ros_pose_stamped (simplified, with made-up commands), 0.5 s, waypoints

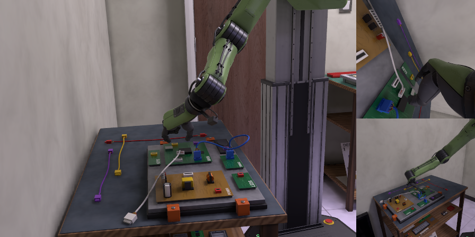R 256 -611 885, -56 17 -81, -24 -97 -4, 27, tips 15 18 124, 15 76 125, 6 44 74, -10 40 66. Base. Camera 1372 -864 1271, -94 22 -27, 24 97 -5
pose: {position: {x: 0.2558, y: -0.6107, z: 0.8849}, orientation: {x: -0.945, y: 0.106, z: 0.303, w: 0.057}}
gripper: {position: 0.0271}
thumb: {thumb_x: 0.0151, thumb_y: 0.0178, thumb_z: 0.1242}
index: {index_x: 0.0151, index_y: 0.0762, index_z: 0.1255}
middle: {middle_x: 0.0060, middle_y: 0.0436, middle_z: 0.0741}
ring: {ring_x: -0.0098, ring_y: 0.0402, ring_z: 0.0661}
base: {forward: 0.0000, left: 0.0000, turn_left: 0.000}

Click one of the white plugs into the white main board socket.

pose: {position: {x: 0.2378, y: -0.6022, z: 0.8319}, orientation: {x: -0.956, y: 0.109, z: 0.267, w: 0.048}}
gripper: {position: 0.0270}
thumb: {thumb_x: 0.0151, thumb_y: 0.0175, thumb_z: 0.1241}
index: {index_x: 0.0154, index_y: 0.0759, index_z: 0.1251}
middle: {middle_x: 0.0058, middle_y: 0.0436, middle_z: 0.0737}
ring: {ring_x: -0.0099, ring_y: 0.0402, ring_z: 0.0662}
